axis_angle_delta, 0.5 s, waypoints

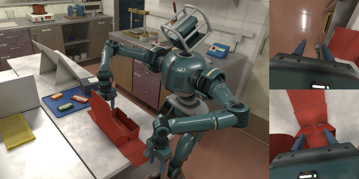R 510 -100 81, 0 6 -100, -100 1 0, 66. L 508 310 23, 1 1 -100, -1 -100 -1, 55. Base. Camera 978 723 751, -54 -68 -50, -79 61 3

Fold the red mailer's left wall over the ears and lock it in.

right position: -0.5 -0.3 -2.4; rotation: -0.94 -0.05 0.35 1.3; gripper: 6.7
left position: 0.2 -0.1 -1.7; rotation: 0.93 -0.35 0.14 0.2
base: 0.0 0.0 0.0
